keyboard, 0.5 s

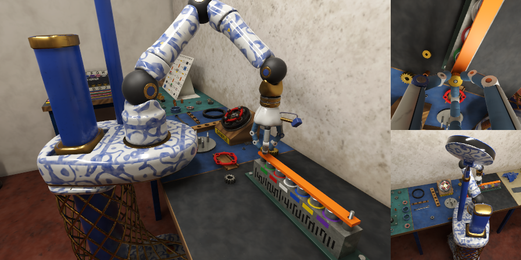R 217 377 674, 0 100 -1, -97 -1 -23, 22, tips 0 -19 146, 15 10 146, -19 9 146. Base. Camera 509, -2 41 91, 100 4 0

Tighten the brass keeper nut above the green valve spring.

> e13 x15 thumb 0 -2 2 index 6 2 3 middle -4 3 3
